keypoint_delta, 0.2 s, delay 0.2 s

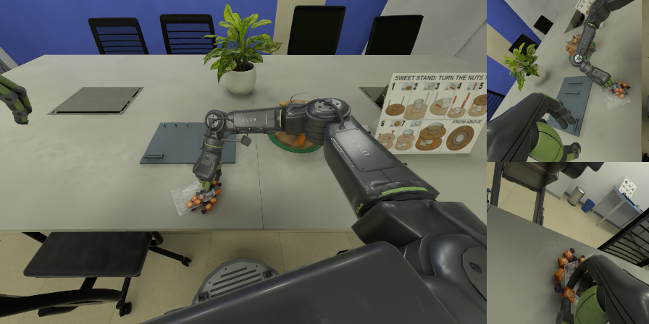R -103 499 308, 0 100 -1, -40 0 -92, 6, tips 18 31 107, 18 60 108, 7 44 71, -10 40 63, -21 39 57. L -408 167 227, 0 100 0, -72 0 -70, 29, tips 15 -25 125, 24 -68 125, 7 -69 125, -10 -40 66, -21 -39 59. Base. Head -16 50. Camera 506, 0 77 64, 100 0 0

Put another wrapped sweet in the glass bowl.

R509434508501500493500500507t500502498i501496498m500500496r500501497l500501498 L500500500497500496503500503t500500500r500500499l501500499 B500500500
